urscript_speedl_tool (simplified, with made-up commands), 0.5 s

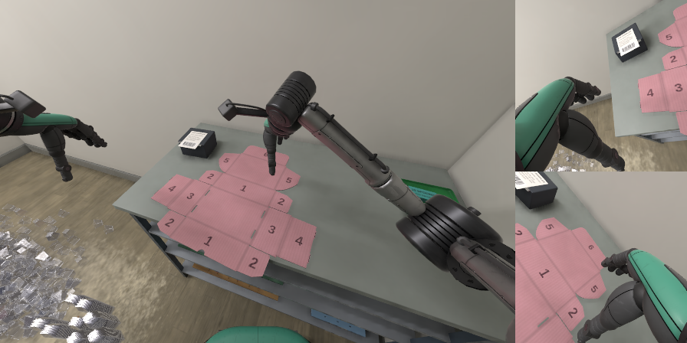R 36 318 385, 0 100 0, 1 0 100, 96, tips 15 -12 123, 21 106 124, 4 106 125, -13 107 122, -28 104 102. L -401 284 334, 0 100 0, -1 0 -100, 96, tips 15 12 123, 21 -106 124, 4 -106 125, -13 -107 122, -28 -104 102. Base. Head 0 40. Camera 533, 0 70 71, 100 0 0

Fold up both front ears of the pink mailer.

right: speedl(in_tool([0.000, 0.000, 0.000, 0.00, 0.00, 0.00]), a=5)
right: rq_move(0)
right: set_thumb([0.000, 0.000, 0.000])
right: set_index([0.000, 0.000, 0.000])
right: set_middle([0.000, 0.000, 0.000])
right: set_ring([0.000, 0.000, 0.000])
right: set_little([0.000, 0.000, 0.000])
left: speedl(in_tool([0.000, 0.000, 0.000, 0.00, 0.00, 0.00]), a=5)
left: rq_move(64)
left: set_thumb([0.000, 0.000, 0.000])
left: set_index([-0.011, 0.000, 0.000])
left: set_middle([0.005, 0.121, -0.095])
left: set_ring([0.004, 0.134, -0.107])
left: set_little([0.012, 0.128, -0.079])
set_base([0.000, 0.000, 0.000])
set_head([0.00, 0.00])
